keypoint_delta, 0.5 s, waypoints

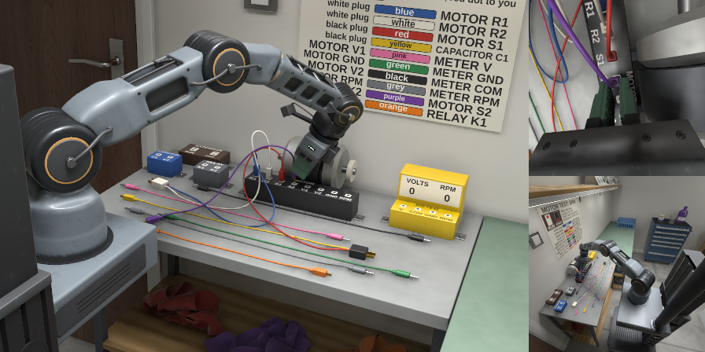R 104 602 1381, -39 90 21, 42 -2 91, 11. Base. Camera 1492, 1 41 91, 100 -3 0

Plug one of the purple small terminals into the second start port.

R501509501504499510495500491 B500500500
